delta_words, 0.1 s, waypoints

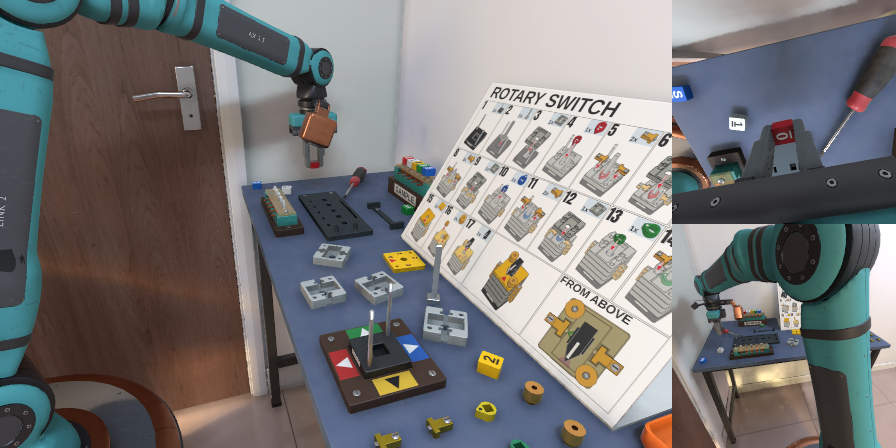R -57 264 988, 0 100 0, 94 0 33, 23. Camera 1119, 0 40 91, 100 0 0

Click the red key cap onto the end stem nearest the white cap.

R left 57 up 15 near 97 ccw 25 close 11
